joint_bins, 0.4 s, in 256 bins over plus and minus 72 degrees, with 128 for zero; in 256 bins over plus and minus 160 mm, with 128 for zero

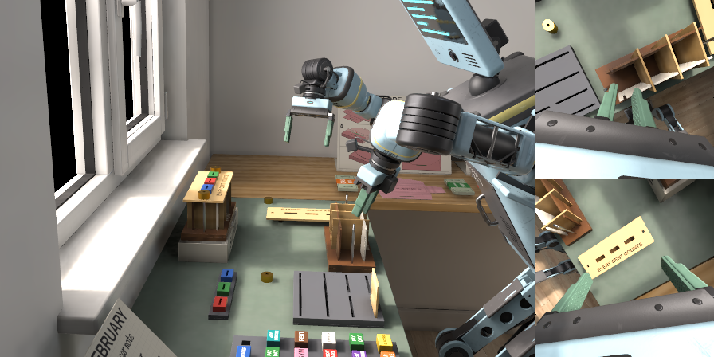R joints 100 54 -43 98 -87 103 -31, 537 -309 223, 12 34 -93, 95 -32 0, 110. L joints 144 36 -108 135 -101 64 66, 410 78 147, 31 -22 -93, -60 -80 -1, 24. Torso joints 345. Base. Camera 572 1526 634, 4 -96 -28, -100 -5 2

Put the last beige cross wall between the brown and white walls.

128 128 128 128 128 128 128 255 130 160 123 132 142 121 66 55 129 128 128 128
